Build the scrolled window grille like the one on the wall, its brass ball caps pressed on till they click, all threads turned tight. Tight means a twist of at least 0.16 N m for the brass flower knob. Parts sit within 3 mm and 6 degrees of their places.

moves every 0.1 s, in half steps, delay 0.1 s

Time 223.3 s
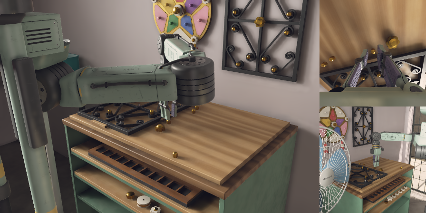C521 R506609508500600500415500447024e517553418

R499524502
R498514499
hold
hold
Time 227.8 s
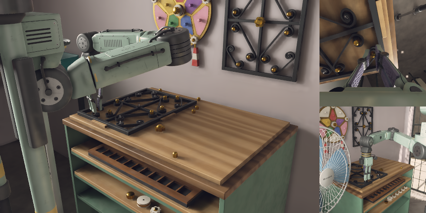C521 R436608527500600500415500447013e509543473

R500510500
R500510500
R500506500
hold
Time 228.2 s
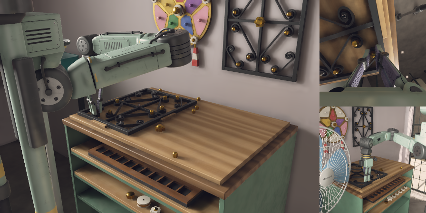C521 R436611527500600500415500447013e509544473

R500502500
hold
hold
R500502500500500500511
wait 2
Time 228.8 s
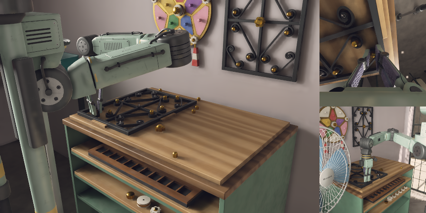C521 R436611527500600500415500447016e509544473

hold
hold
hold
R500494500
R500482500
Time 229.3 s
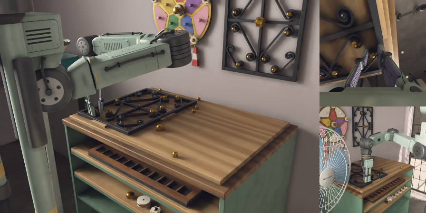C521 R436611527500600500415500447024e509545473

R498476499e496480499
R494478498
R488486498
R481494495
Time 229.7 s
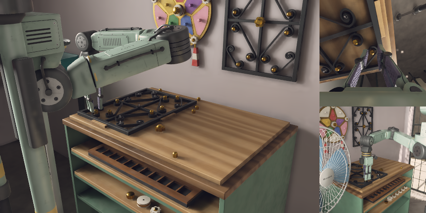C521 R435607527500600501415500447024e508542473

R479504494
R484512496
R492518499
R498522499
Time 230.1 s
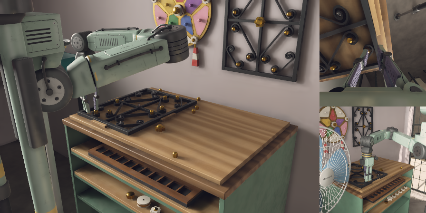C521 R432607526500600501415501447025e507542476

R499526497
R498524499497500501500
R498524499
hold
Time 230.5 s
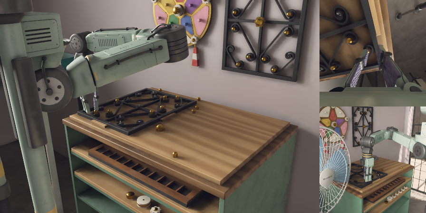C521 R432608526502600502415502447025e507541476

hold
R498510499
R500496500
R512474502
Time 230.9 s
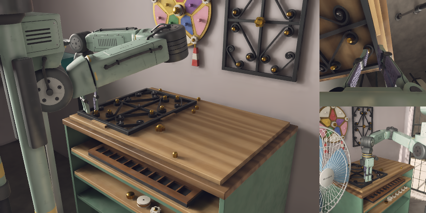C521 R432608526502600501415502447025e507541477

R532454506499498504500e512482468
R564456511499496502500
R592474517500494500500
R610490520500492500500
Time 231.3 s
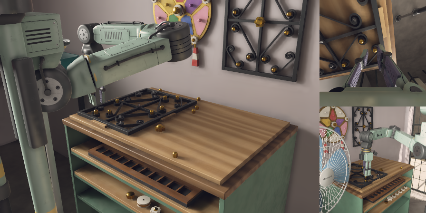C521 R441600528500600500416500445024e509539471

R616498520500492500500e524514436
R616500520500492500500e519512445
R618500521501492498500e516512453
R618500521501490498500e512512462
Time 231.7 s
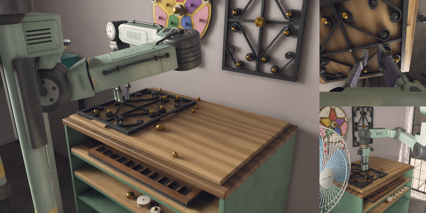C521 R465599532499600500420500441024e514543458

R618502521501490498500e509512471
R616502522501490498500e506510479
R614500521501490498500e503506486
R618500521501490498500e502506494
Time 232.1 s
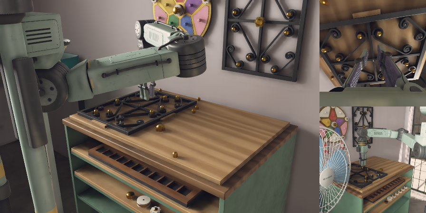C521 R489599536499600500424500435024e516545451

R616500520501490498500e502508501
R614500521501490498500e500508506
R616502522501492498500e499504519
R607504521501494498500e496504526
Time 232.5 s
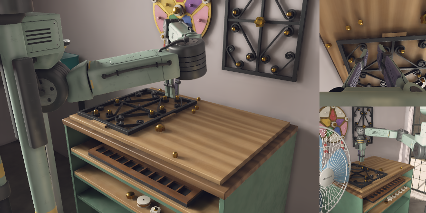C521 R514599541499600500429500430024e517547450

R597508520501494498500e496506526
R573522515e497510520
R549534512501498498500
R522536508501498498500
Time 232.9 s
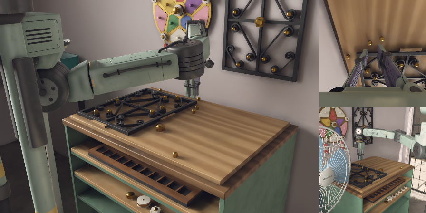C521 R532603544499600500431499427024e516549455

R507530505
R499518502
R500508500
R500504500
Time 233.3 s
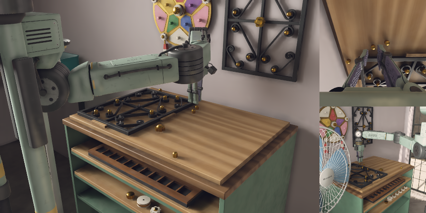C521 R534608545500600500432500427024e516552456

hold
hold
hold
R497514501
R496530500
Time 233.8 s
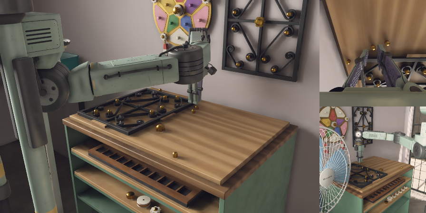C521 R534608545500600500432500427024e516552456

R496534500
R498526499
R500514500
hold
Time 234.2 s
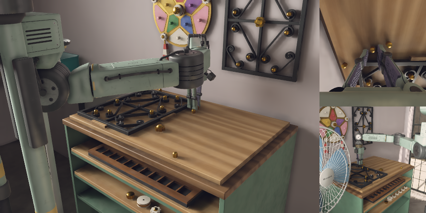C521 R534614545500600500432500427024e516555456

hold
hold
R500500500500500500484
hold
hold
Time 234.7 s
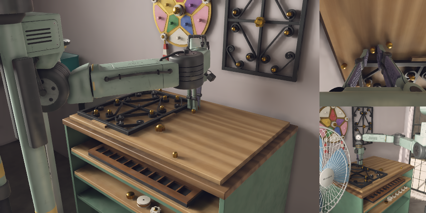C521 R534615545500600500432500427021e516556456

hold
hold
hold
R500500500500500500494
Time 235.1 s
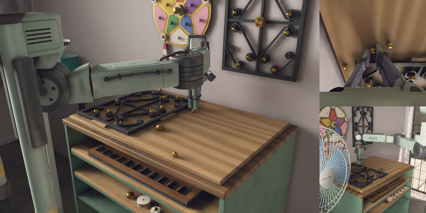C521 R534615545500600500432500427014e516556456

hold
hold
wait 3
R500488500
R500472500
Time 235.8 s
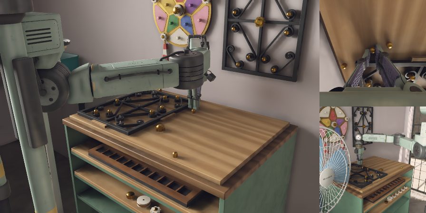C521 R534615545500600500432500427014e516556456

R494454504e499472504
R484444513e496464511
R461442530
R437452547
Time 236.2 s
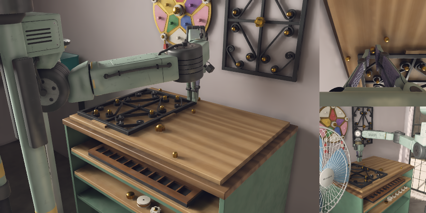C521 R531605546500600500432500427014e516551457

R422470558
R415484566e477488560
R412494569e473490565
R413498568e471494566
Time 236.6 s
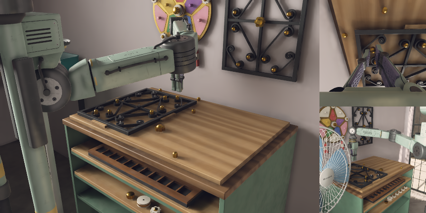C521 R515599559500600500432500427014e512548467

R414502564e469498561
R422504560
R433510552
R445516543
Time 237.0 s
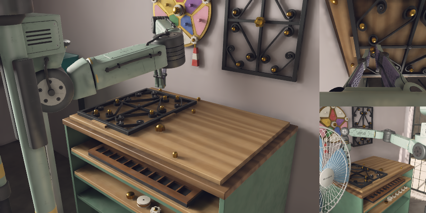C521 R498599572500600500432500427014e505547481

R465526525
R480532514
R494528504
R499522502e502504501
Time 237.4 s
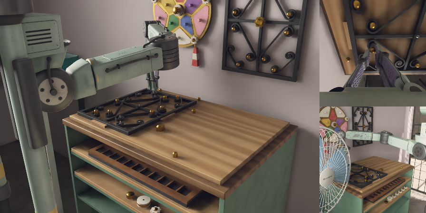C521 R491605577500600500432500427014e501550487

R500514500
R500506500
R500504500
hold
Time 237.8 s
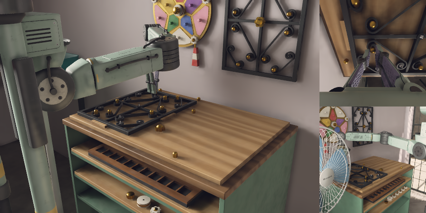C521 R491608577500600500432500427014e501551487

hold
R500500500
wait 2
R500502500
R498506499
R498510499
R498512499
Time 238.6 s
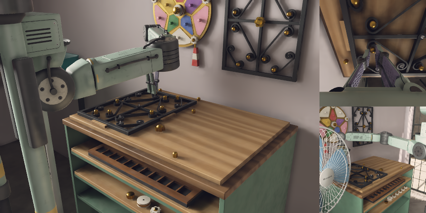C521 R491608577500600500432500427014e501551487

R500512500
R500510500
R500508500
hold
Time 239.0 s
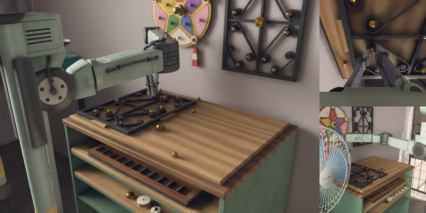C521 R491611577500600500432500427013e502553487

hold
R500502500500500500510
hold
hold
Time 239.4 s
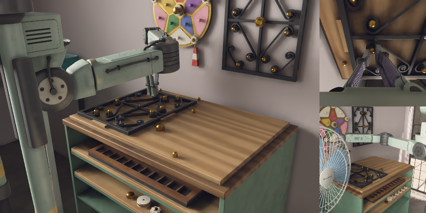C521 R491611577500600500432500427015e502553487

hold
R500494500
R500482500
R499476497
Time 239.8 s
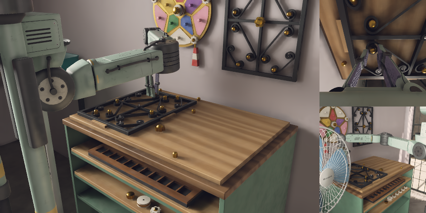C521 R491611577500600500432500427024e502553487

R498478495
R496486488
R493494480
R493502478
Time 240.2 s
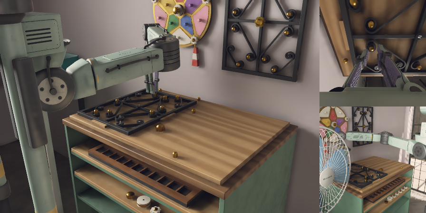C521 R490607576500600500432500427024e502551486

R495514485
R498522493
R499528497e501504496
R499534497e502508501
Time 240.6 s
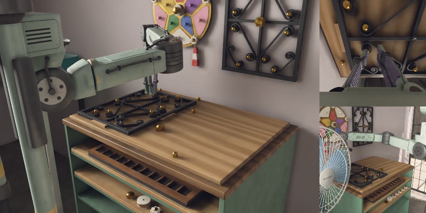C521 R489607573500600501432501427024e504552483

hold
R501532498
hold
hold
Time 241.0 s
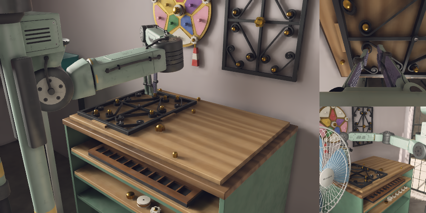C521 R489608573501600503432503427024e504551483

R499518497
R500502496495502502500
R505478491497516501500
R516454485500532500500
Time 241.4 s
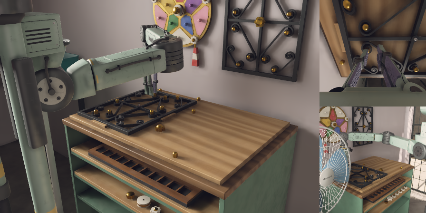C521 R489608573501600502432502427024e504551483

R537452482505550498500e512470473
R555472480508564496500e518476464
R565488482510576497500e519486460
R563494485511580498500e519494462
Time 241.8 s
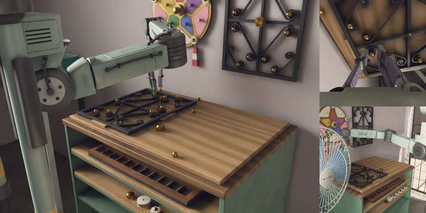C521 R496600569504600504412505453024e507546478

R563498487514580497500e516496463
R562500489516580497500e515498465
R565500492517580500500e514500469
R565500492518580503500e512502473
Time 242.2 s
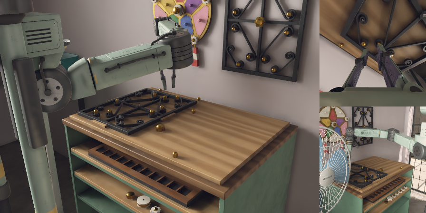C521 R509599567510599510401509510024e510545470

R570500494520580503500e511502472
R572502495520580503500
R575504498519574505500
R577508501519568505500
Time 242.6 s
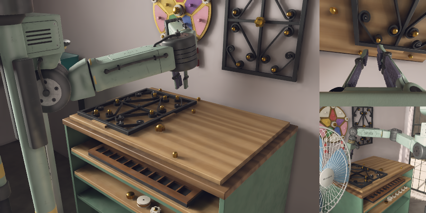C521 R523599565515597517422501563024e512546465

R567520504518554504500e507514494
R552532505513540505500
R532534506507524503500
R515530506
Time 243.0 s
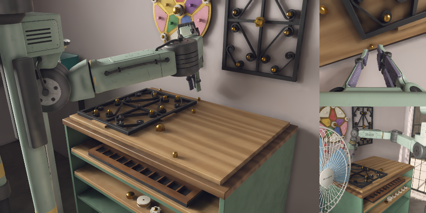C521 R537603566519596521454490588024e513549464

R502520505
R501512503
hold
hold
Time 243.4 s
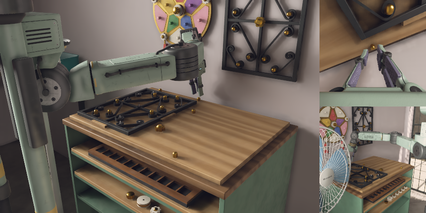C521 R539608567519596522458488590024e513552464

hold
R494508500497500503496
R488516498493500506500
R491526501493500506500
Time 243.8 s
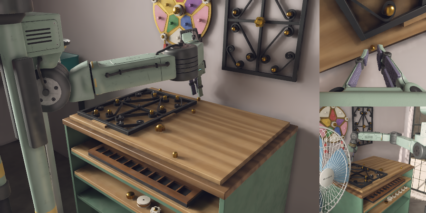C521 R539609567518596520458489590020e513553465

R499526504
R503524503
R504516501
R502508501
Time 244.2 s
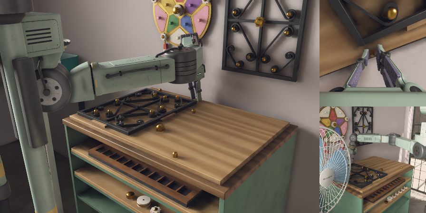C521 R538614567516597518458490590020e513555467

hold
hold
R500500500500500500489
hold
hold
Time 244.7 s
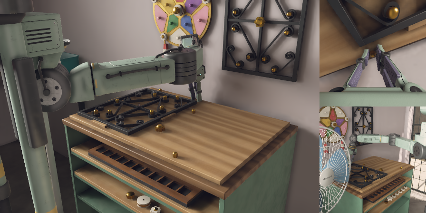C521 R538614567516597518458490590017e513556467

hold
hold
hold
hold
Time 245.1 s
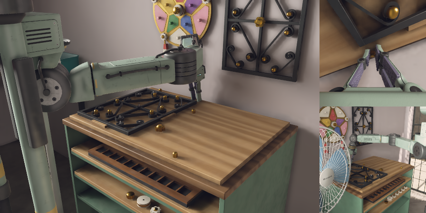C521 R538614567516597518458490590014e513556467

R500500500500500500492
hold
hold
hold
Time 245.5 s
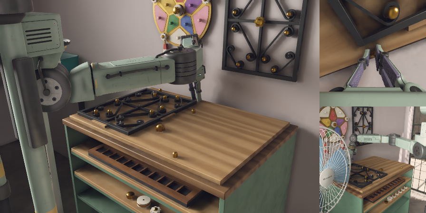C521 R538614567516597518458490590014e513556467

hold
R496488499
R493474495e501480496
R484456492e502470494
R473444492e502466490
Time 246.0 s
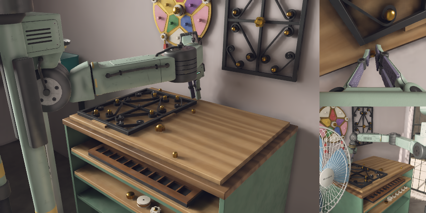C521 R537611567516597518458490590014e513554467

R446444501e499468497
R420452513e495470509
R402470523e489478524
R394482531e485484535
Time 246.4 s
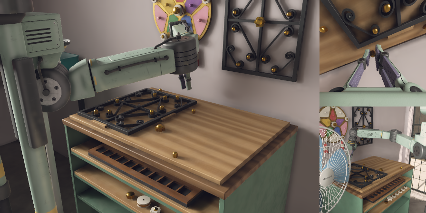C521 R525600568517597518458490590014e513548466

R392492538e479490544
R395498546e475494555
R404502549e470496557
R410504552
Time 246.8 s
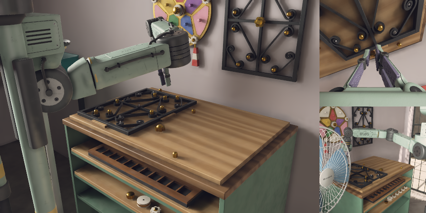C521 R503599576517597518458490590014e508545474

R425510546
R444516541
R470526529
R488532521
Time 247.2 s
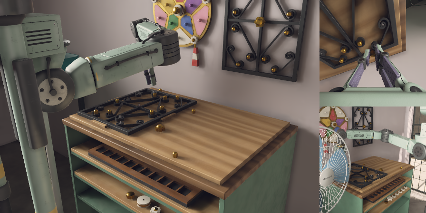C521 R488601585516597518458491590014e502546486

R500530513
R502522505e500504504
R504512501
R502506501
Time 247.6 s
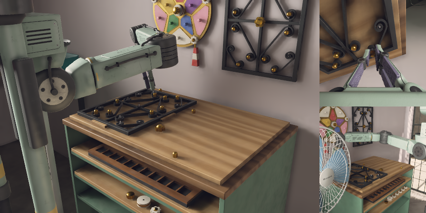C521 R488607588516597518458490590014e500549489

R502504501
hold
hold
R500500500
hold
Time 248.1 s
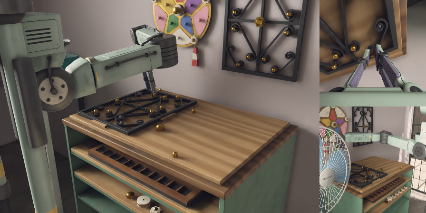C521 R488607588516597518458490590014e500549489

hold
R500502500
R500506500
R500510500
R500512500
R500510500
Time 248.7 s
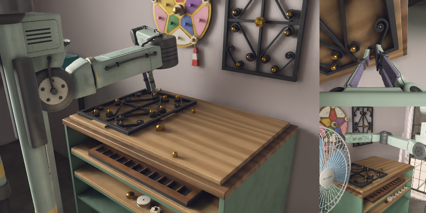C521 R488609588516597518458490590014e500550489

R500510500
R500508500
hold
hold
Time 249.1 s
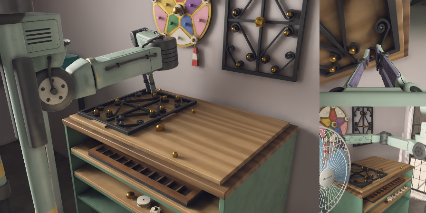C521 R488610588516597518458490590014e500551489

hold
R500502500500500500510
hold
hold
hold
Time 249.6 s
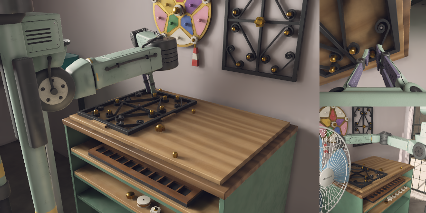C521 R488611588516597518458490590021e500551489

R500498500
R498490499
R497480497
R496474494
